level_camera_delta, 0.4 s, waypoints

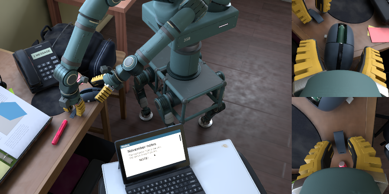R -290 1050 907, 0 100 0, 91 0 -40, 31. L -212 1042 1005, -82 53 -22, -26 0 97, 72. Camera 1830, 0 73 68, 100 0 0

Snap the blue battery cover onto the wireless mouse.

R500509500500500500498 L490508497500500500499
